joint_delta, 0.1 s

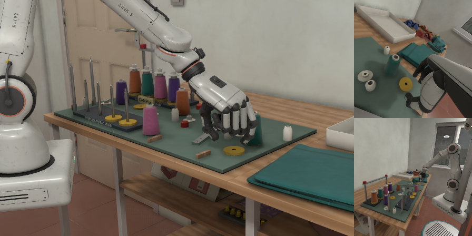R joints -5 7 126 -63 30 86, 604 -7 54, 8 10 -99, 77 -64 0, 39, tips 21 24 168, 22 108 170, 9 62 105, -14 57 94, -31 55 85. Torso joints 424. Base. Camera 281 -1173 466, 15 95 -28, 99 -17 -3

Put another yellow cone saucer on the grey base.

R499500501497500504499t500500500m500500500r500500500l500500500 B500500500
